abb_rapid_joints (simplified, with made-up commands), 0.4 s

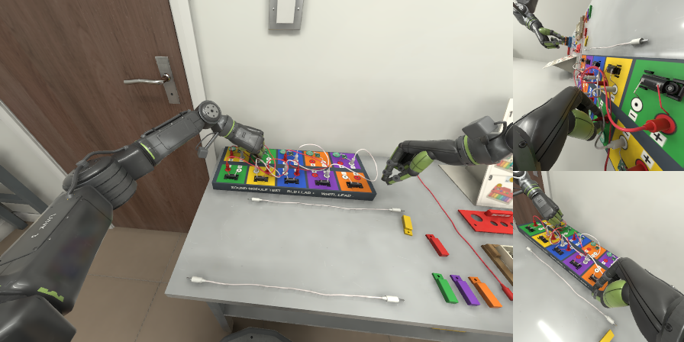R joints 114 75 -106 105 108 -55 17, 471 -283 135, -11 35 -93, 96 29 0, 0, tips 15 43 124, 17 54 126, 6 44 68, -10 42 60, -21 40 55. L joints 79 24 -72 57 112 -61 -101, 645 58 54, 52 -23 -82, 37 93 -2, 0, tips 13 -38 123, 16 -57 126, 6 -45 63, -10 -43 56, -22 -42 51. Torso joints 239. Base. Head 6 42. Camera 103 6 465, 74 8 -67, 10 -100 0
T_ROB_R: MoveAbsJ [113.5,75.1,-105.7,105.3,108.5,-54.6,17.0], v10, fine, tool0;
T_ROB_R: g_MoveTo 0.0;
T_ROB_R: Set_thumb [14.5,42.7,123.8];
T_ROB_R: Set_index [16.7,54.3,126.0];
T_ROB_R: Set_middle [6.4,44.3,67.6];
T_ROB_R: Set_ring [-9.5,41.7,60.4];
T_ROB_R: Set_little [-21.4,40.2,54.6];
T_ROB_L: MoveAbsJ [78.7,23.9,-71.6,57.2,111.7,-61.2,-100.7], v10, fine, tool0;
T_ROB_L: g_MoveTo 0.0;
T_ROB_L: Set_thumb [12.6,-38.5,123.4];
T_ROB_L: Set_index [15.9,-57.3,126.3];
T_ROB_L: Set_middle [6.3,-45.1,63.1];
T_ROB_L: Set_ring [-9.7,-42.7,56.2];
T_ROB_L: Set_little [-21.7,-41.6,50.9];
Set_torso [239.5];
Set_base [0.0,0.0,0.0];
Set_head [5.7,42.0];

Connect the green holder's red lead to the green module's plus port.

T_ROB_R: MoveAbsJ [113.5,75.2,-105.8,105.4,108.4,-54.4,17.0], v10, fine, tool0;
T_ROB_R: g_MoveTo 0.3;
T_ROB_R: Set_thumb [15.3,46.0,122.9];
T_ROB_R: Set_index [17.1,50.5,124.8];
T_ROB_R: Set_middle [6.4,44.3,67.4];
T_ROB_R: Set_ring [-9.6,41.8,60.5];
T_ROB_R: Set_little [-20.7,40.2,53.9];
T_ROB_L: MoveAbsJ [80.3,25.6,-73.5,60.4,112.0,-60.8,-98.0], v40, fine, tool0;
T_ROB_L: g_MoveTo 7.6;
T_ROB_L: Set_thumb [15.1,-28.9,124.5];
T_ROB_L: Set_index [14.8,-64.1,125.2];
T_ROB_L: Set_middle [6.3,-43.9,71.3];
T_ROB_L: Set_ring [-9.7,-40.4,62.7];
T_ROB_L: Set_little [-20.8,-39.4,56.5];
Set_torso [240.9];
Set_base [0.1,0.0,0.0];
